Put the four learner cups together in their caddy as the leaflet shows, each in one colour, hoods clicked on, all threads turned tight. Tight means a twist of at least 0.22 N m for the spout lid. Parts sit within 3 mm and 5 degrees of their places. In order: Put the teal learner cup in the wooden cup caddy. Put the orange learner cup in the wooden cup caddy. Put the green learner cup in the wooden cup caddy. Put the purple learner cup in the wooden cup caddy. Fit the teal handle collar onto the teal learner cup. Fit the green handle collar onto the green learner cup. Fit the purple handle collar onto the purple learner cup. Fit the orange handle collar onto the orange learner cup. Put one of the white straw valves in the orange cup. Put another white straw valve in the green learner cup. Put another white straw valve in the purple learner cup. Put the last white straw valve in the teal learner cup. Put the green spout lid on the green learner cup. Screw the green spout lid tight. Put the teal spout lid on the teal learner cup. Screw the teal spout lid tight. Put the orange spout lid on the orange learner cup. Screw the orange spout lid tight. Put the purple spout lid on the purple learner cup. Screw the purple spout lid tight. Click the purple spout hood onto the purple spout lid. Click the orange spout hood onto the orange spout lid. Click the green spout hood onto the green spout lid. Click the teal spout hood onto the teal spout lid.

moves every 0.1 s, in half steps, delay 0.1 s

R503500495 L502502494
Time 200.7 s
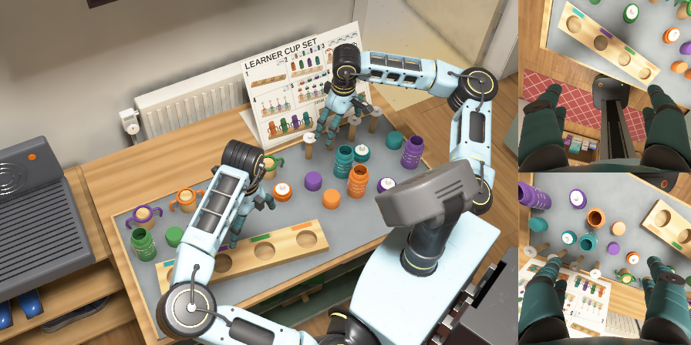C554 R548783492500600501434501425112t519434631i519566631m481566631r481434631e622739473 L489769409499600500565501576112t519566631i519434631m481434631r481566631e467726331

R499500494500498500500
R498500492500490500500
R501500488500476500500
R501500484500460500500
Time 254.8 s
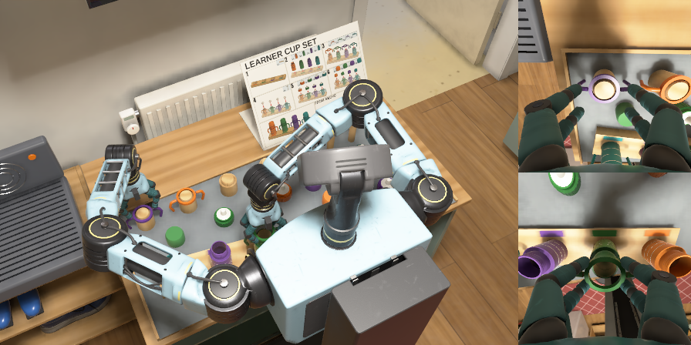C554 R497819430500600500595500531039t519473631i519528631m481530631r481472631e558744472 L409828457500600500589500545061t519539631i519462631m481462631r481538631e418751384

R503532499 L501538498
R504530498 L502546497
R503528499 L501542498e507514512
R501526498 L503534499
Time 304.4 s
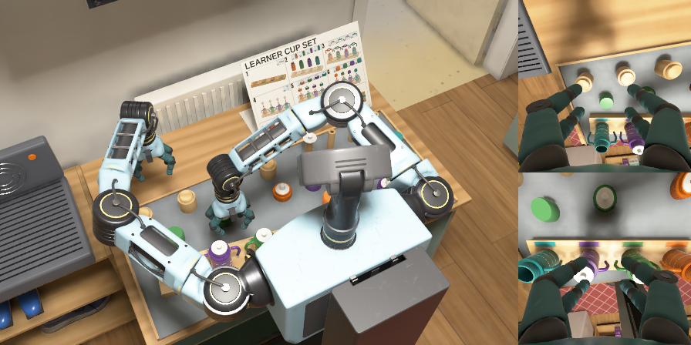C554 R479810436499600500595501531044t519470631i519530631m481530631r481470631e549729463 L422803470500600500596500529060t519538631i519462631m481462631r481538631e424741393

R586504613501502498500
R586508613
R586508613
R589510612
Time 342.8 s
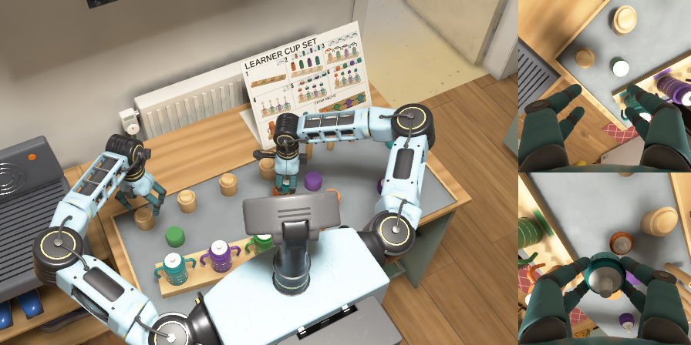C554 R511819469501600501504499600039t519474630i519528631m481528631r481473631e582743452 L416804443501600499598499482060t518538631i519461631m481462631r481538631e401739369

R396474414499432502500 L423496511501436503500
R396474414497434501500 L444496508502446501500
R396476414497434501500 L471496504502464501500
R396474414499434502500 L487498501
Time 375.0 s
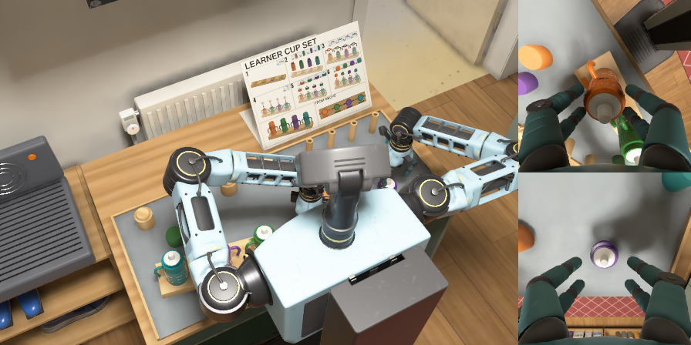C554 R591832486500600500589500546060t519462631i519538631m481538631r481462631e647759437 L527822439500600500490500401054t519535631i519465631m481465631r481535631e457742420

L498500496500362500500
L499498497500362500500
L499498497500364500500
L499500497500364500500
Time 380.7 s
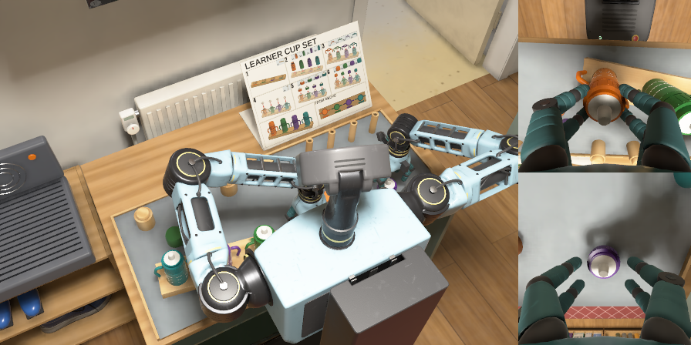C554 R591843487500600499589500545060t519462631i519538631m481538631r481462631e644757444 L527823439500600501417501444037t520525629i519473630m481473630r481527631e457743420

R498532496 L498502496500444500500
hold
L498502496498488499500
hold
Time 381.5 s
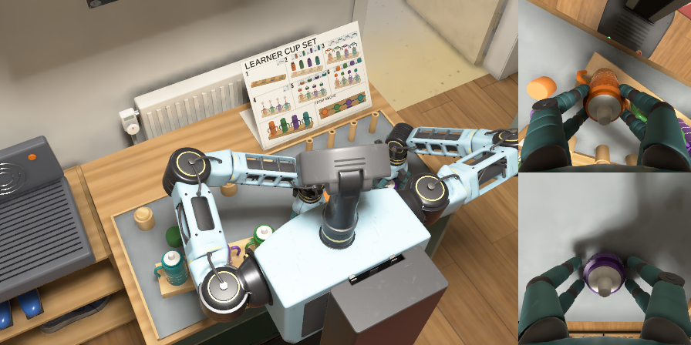C554 R590848487500600500589500546059t519463631i519538631m481537631r481463631e643757445 L527823439501600500438501422037t520525629i519473630m481472630r481527631e457742420

Rt500512500i500488500m500488500r500512500 Lt500503500i500497500m500497500r500503500
Rt500503499i500494499m500494499r500506499 Lt500505500i500496500m500496500r500505500
Rt500512497i500481495m500480495r500518495 Lt499511501i500491500m500491500r500510500
Rt500520493i500468487m500467487r500531488 Lt499510501i500490500m500490500
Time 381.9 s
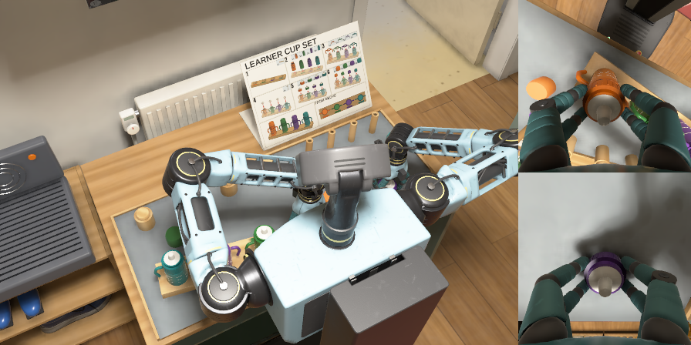C554 R590848487500600500589500546042t519472631i519529631m481530631r481472631e643757445 L527823439501600500438500422046t520530630i519468631m481468630r481531631e457743420

Rt500522492i500466485m500465485r500533486 Lt499506501i500494500m500494500r500506500
Ri500467486m500466486 Li500498500m500499500r500502500
hold
R499496497t499521493 L499496497
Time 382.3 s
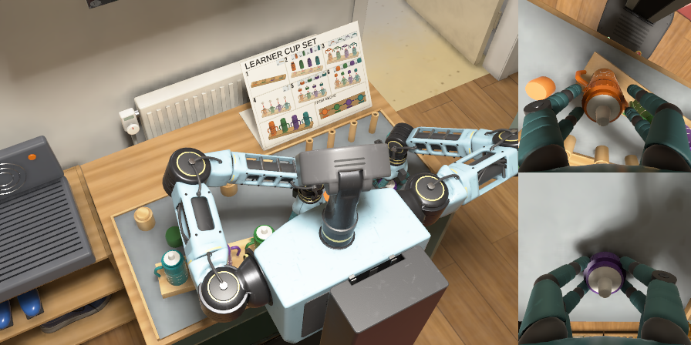C554 R590848487500600500589500546038t520473630i519527631m481528631r481473631e643757445 L527823439501600500438500421061t519538631i519461631m481461631r481538631e457743420

R501480498500496500500 L499482497
R501460498500490500500 L498464499502498501500
R498430499500480500500 L488440499502490501500
R499408497501470498500 L474426499499478502500
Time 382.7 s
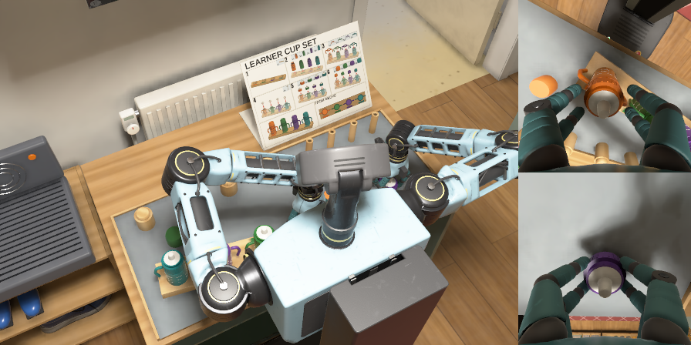C554 R591844487500600500587500549038t519473630i519527631m481528631r481473631e644757444 L527820439500600500439500421060t519538631i519461631m481462631r481538631e457741420

R498386496501462498500 L443428503500462500500
R494378494500456500500 L410444505500448500500
R476384486500450500500 L384464509500434500500e412474441
R453398473498446499500 L372478511500426500500e413480435
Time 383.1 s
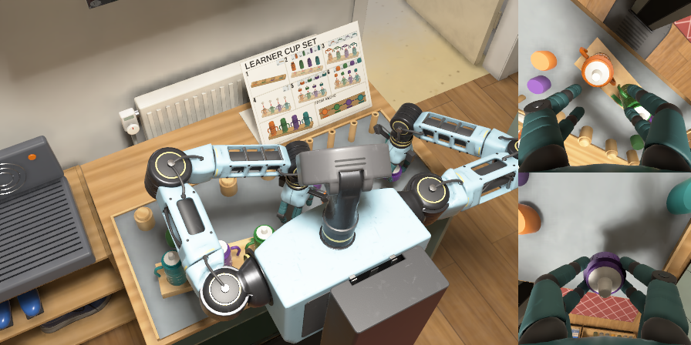C554 R589823486499600501572500570038t519473630i519527631m481528631r481473631e648757437 L514808441500600501463501407060t519538631i519461631m481462631r481538631e444734412

R424422459498444499500 L368492510497418501500e417488430
R404442446498442499500 L366500509497414501500e423492427
R390460438498438499500 L366504509499408502500e431498427
R383472434498436499500 L365504511499404502500
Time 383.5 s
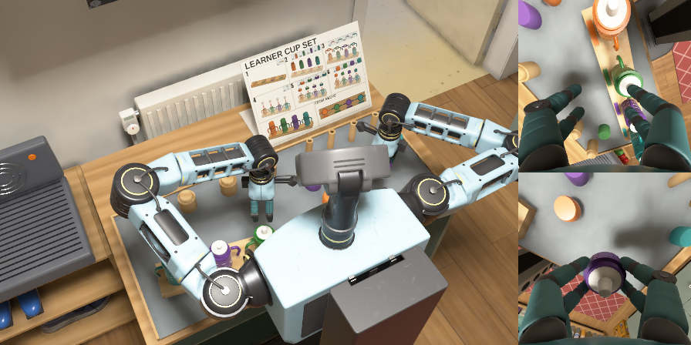C554 R575812478500600501544499590038t519473630i519527631m481528631r481473631e644754445 L491807443501600500512500401060t519538631i519461631m481462631r481538631e430733400

R380480432500434500500 L364506510499402502500
R380484432499432502500 L364506510499400502500
R380486432499430502500 L365506508499400502500
R378488431497428501500 L366506509501402503500e466508439
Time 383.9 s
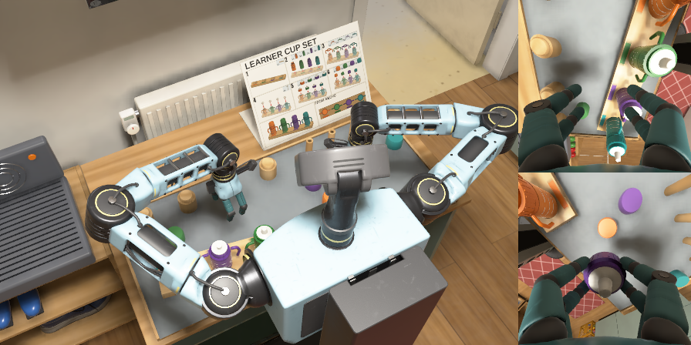C554 R557809469501600501511499599038t519473630i519527631m481528631r481473631e634750457 L471808445501600500559499419060t519538631i519461631m481462631r481538631e423734390

R378490431497428501500 L366506509501404503500e473506446
R380490432499428502500 L365506511501406503500
R380488432499428502500 L366508509499408502500
R381488430498426503500e351476540 L371508510499414502500
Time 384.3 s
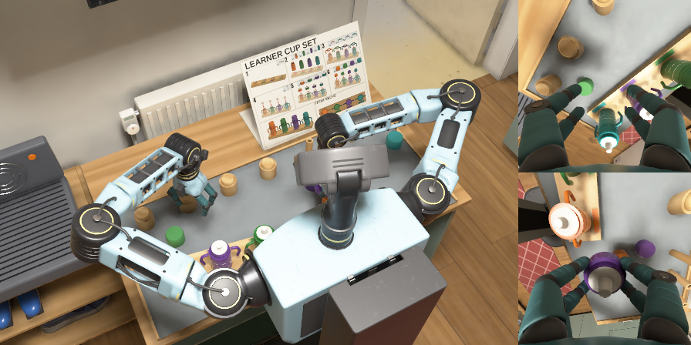C554 R537807458501600501469499595038t519473630i519527631m481528631r481473631e613745472 L449809447501600500593499464060t519538631i519461631m481462631r481538631e417736380

R379488429498428503500 L385510507501420503500
R380488432499428502500 L402510507501426503500
R380488432499430502500 L427512504501436503500
R381488430499430502500 L450512503501446503500
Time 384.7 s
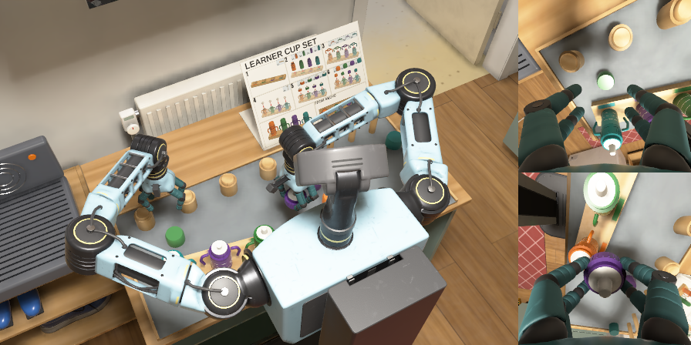C554 R513805446501600501429500570038t519473630i519527631m481528631r481473631e581741478 L428811449501600500599499515060t519538631i519461631m481462631r481538631e415738375

R381488430498432503500 L473508501501464503500
R381488430498434503500
R382492431498438503500 L498500499
R382496431499440502500e379502443
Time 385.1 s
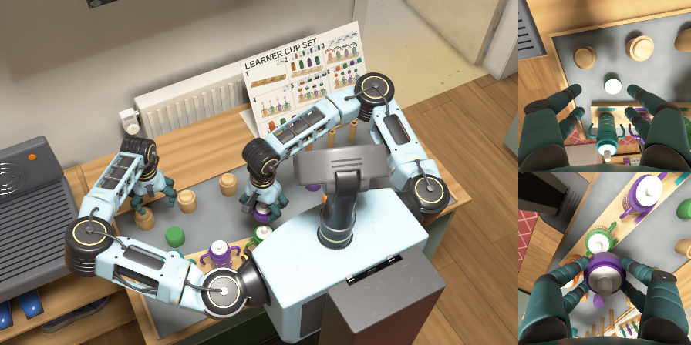C554 R493803434501600500407501538038t519473630i519527631m481528631r481473631e558741473 L424812449500600500595500530060t519538631i519461631m481462631r481538631e415739375

R383504434501444503500e386508436
R389514436501446503500
R407528445499450504500
R428542457499454504500
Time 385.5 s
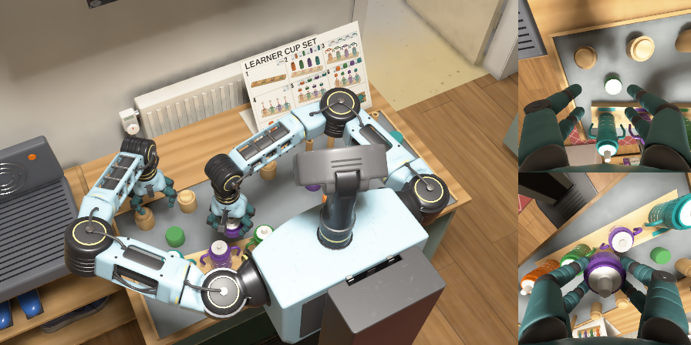C554 R474805424502600500400502506038t519473630i519527631m481528631r481473631e539743461 L424812449500600500595500530060t519538631i519461631m481462631r481538631e415739375

R456546473499458504500
R477542484499464504500
R492528494501476503500
hold
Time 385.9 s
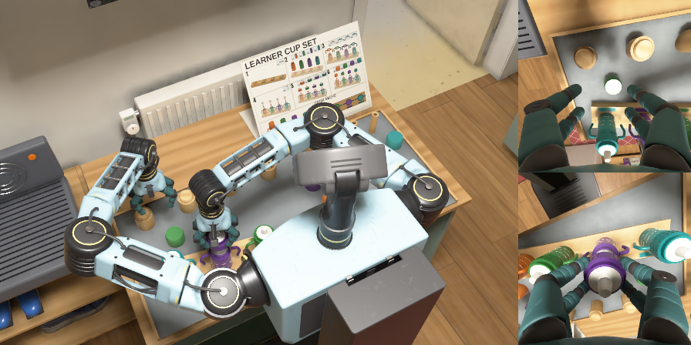C554 R468812420501600500401501485038t519473630i519527631m481528631r481473631e534748457 L424812449500600500595500530060t519538631i519461631m481462631r481538631e415739375

R501504498
Ri501467486m501466485r501532486
Ri501467486m501466485r501532486
Ri501467486m501466485r501532486
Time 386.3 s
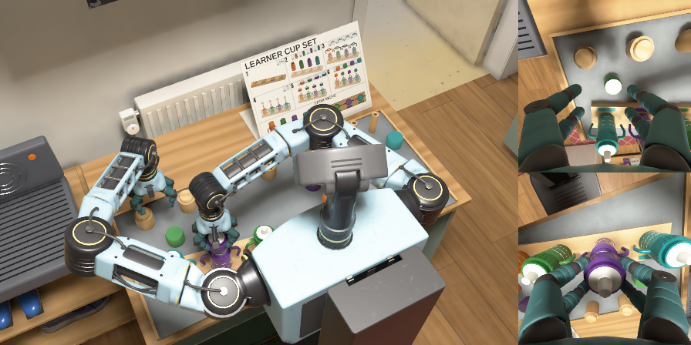C554 R467813420500600500401500483038t519473630i519527631m481528631r481473631e534748457 L424812449500600500595500530060t519538631i519461631m481462631r481538631e415739375

Ri501467486m501466485r501532486
Ri501467486m501466485r501532486
R504498501i501467486m501466485r501532486 L504498501
Ri501467486m501466485r501532486 L506498502
Ri501467486m501466485r501532486
Ri501467486m501466485r501532486
Ri501467486m501466485r501532486
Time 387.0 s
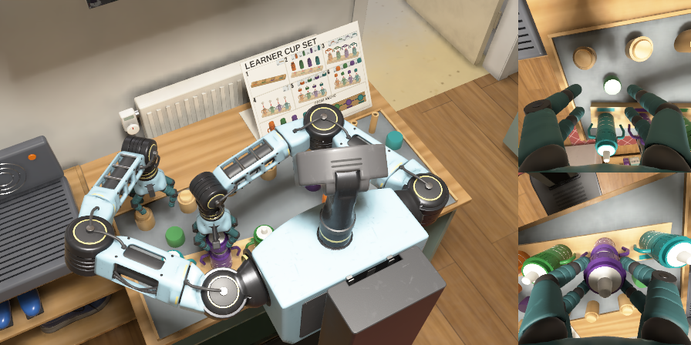C554 R468812421500600500401500483038t519473630i519527631m481528631r481473631e534748457 L424812449500600500595500530060t519538631i519461631m481462631r481538631e415739375

Ri501467486m501466485r501532486
Ri501467486m501466485r501532486
R506508499i501467486m501466485r501532486
R506524499i501467486m501466485r501532486
R504536501i502467486m501466485r501532486
R503540499i502467486m502466485r502532486
R503536499i502467486m502466485r502532486
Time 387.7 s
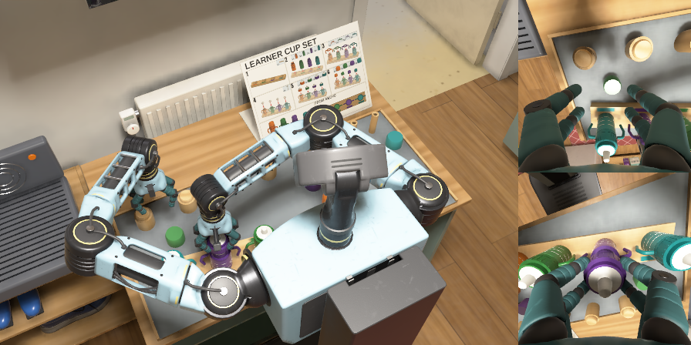C554 R468816421500600500401500483038t519473630i519527631m481528631r481473631e534749457 L425812449500600500595500530060t519538631i519461631m481462631r481538631e415739375

R503534499i502467486m502466485r502532486
R503526499499524502500i502467486m502466485r502532486
R503516499499570502500t499520493i502467486m502466485r502532486
R503508499500612500500i502468487m502466486r502532487
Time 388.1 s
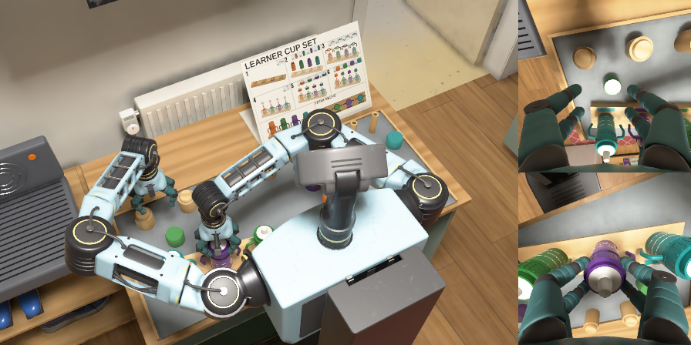C554 R468822421500600500400500490038t519473630i519527631m481528631r481473630e534752457 L425812449500600500595500530060t519538631i519461631m481462631r481538631e415739375

R503508499500636500500i502468487m502466486r502532487
R503508499500644500500i502468487m502466486r502532487
R503508499500644500500i502468487m502466486r502532487
R503508499500644500500i502468487m502466486r502532487
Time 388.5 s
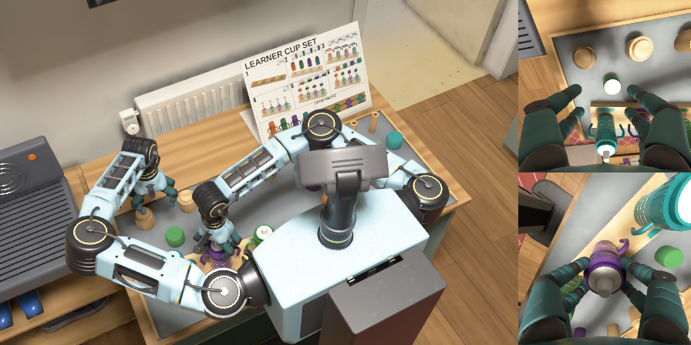C554 R468822420500600500416500554038t519473630i519527631m481528631r481473630e534752457 L425812449500600500595500530060t519538631i519461631m481462631r481538631e415739375

R503508499500644500500i502468487m502466486r502532487
R503508499500646500500i502468487m502466486r502532487
R503508499500646500500i502468487m502466486r502532487
R503508499499646502500i502468487m502466486r502532487
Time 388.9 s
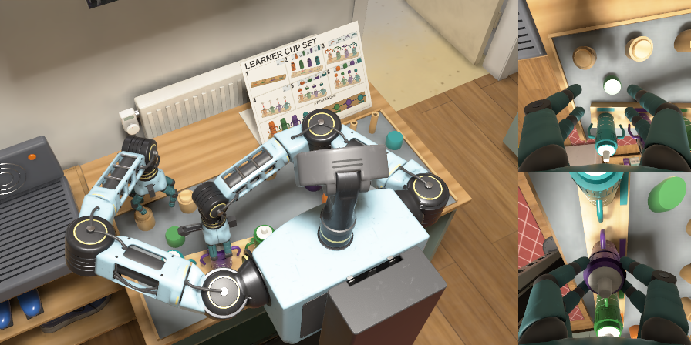C554 R468822420500600500485500599038t519473630i519527631m481528631r481473630e533751456 L425812449500600500595500530060t519538631i519461631m481462631r481538631e415739375

R503508499499646502500i502468487m502466486r502532487
R504508501500646500500i502468487m502466486r502532487
R503508499500644500500i502468487m502466486r502532487e496490495
R503508499500644500500i502468487m502466486r502532487e496490495 L501498498e502496501
